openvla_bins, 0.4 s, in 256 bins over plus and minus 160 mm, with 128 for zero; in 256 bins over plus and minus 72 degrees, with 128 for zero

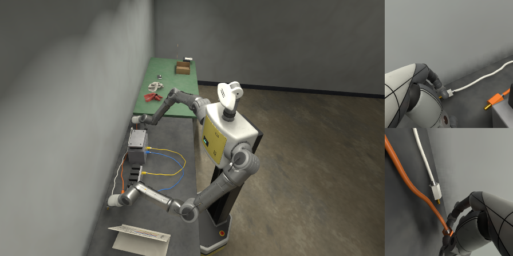R -526 -55 1843, -12 4 99, -99 -4 -12, 2, tips 18 39 122, 23 66 123, 7 49 66, -11 47 59. L -472 471 1223, -11 55 83, 99 4 11, 20, tips 15 -25 122, 17 -76 123, 7 -47 80, -11 -44 71. Base. Camera 2108, 10 -75 -65

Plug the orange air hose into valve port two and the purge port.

131 158 94 128 128 128 0 129 130 127 128 127 127 128 128 129 128 128 128 128 128 128 128 128 128 51 128 128 128 128 128 128 128 128 128 128 128 128 128 128 128
